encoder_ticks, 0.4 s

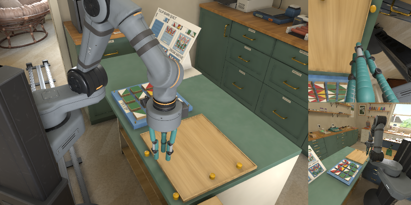R joints 40 64 18 120 -13 51 -39, 112 -395 71, 1 1 -100, -98 -22 -1, 28. Torso joints 733. Base. Camera -411 -568 671, 76 29 -58, 36 -93 0
2501,2771,2248,3408,1901,2623,1599,28,733,0,0,2048

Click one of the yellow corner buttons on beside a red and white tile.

2627,2720,2345,3267,1886,2664,1480,28,733,0,0,2048
